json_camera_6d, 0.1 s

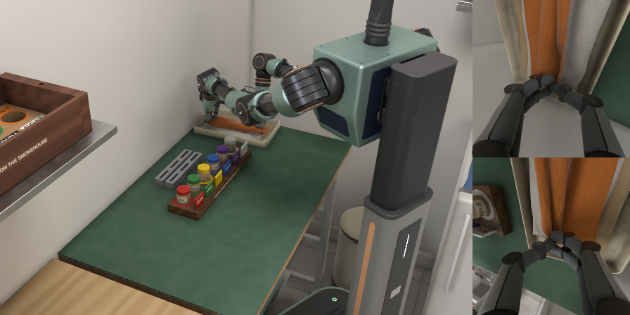R 85 -125 2149, -9 98 19, 31 -15 94, 0, tips 0 -3 142, 12 7 146, -12 4 144. L -95 -159 2196, 0 49 87, -33 82 -46, 0, tips 0 6 142, 12 -4 145, -12 -6 144. Base. Camera 1106, 2 -84 -54
{"right": {"position": [0.085, -0.125, 2.149], "rotation": [-0.947, -0.145, 0.286, 0.307, -0.153, 0.939], "gripper": 0.000, "thumb": [0.000, -0.003, 0.142], "index": [0.012, 0.007, 0.146], "middle": [-0.012, 0.004, 0.144]}, "left": {"position": [-0.095, -0.159, 2.196], "rotation": [0.945, 0.286, -0.159, -0.327, 0.824, -0.463], "gripper": 0.000, "thumb": [0.000, 0.006, 0.142], "index": [0.012, -0.004, 0.145], "middle": [-0.012, -0.006, 0.144]}, "base": [0.000, 0.000, 0.000]}

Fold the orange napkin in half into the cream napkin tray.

{"right": {"position": [0.084, -0.120, 2.147], "rotation": [-0.946, -0.143, 0.289, 0.308, -0.133, 0.942], "gripper": 0.000, "thumb": [0.000, 0.011, 0.133], "index": [0.012, -0.008, 0.138], "middle": [-0.012, -0.007, 0.138]}, "left": {"position": [-0.097, -0.154, 2.195], "rotation": [0.941, 0.293, -0.169, -0.339, 0.805, -0.488], "gripper": 0.000, "thumb": [0.000, -0.008, 0.134], "index": [0.012, 0.010, 0.138], "middle": [-0.012, 0.005, 0.139]}, "base": [0.000, 0.000, 0.000]}
